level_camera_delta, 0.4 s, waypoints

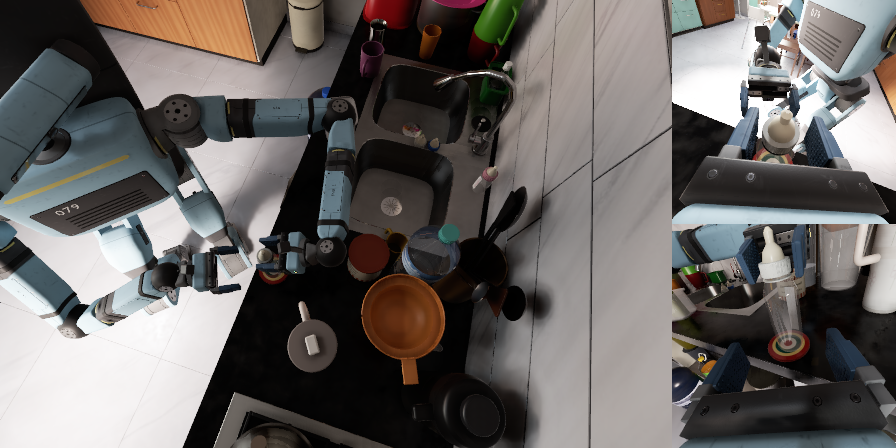R -263 889 238, 98 8 16, 16 0 -99, 94. L -169 815 253, -97 26 3, 3 0 100, 58. Camera 1871, 1 92 38, 100 -1 0

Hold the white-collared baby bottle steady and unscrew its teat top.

R523504504500500500493 L499501499499500465500
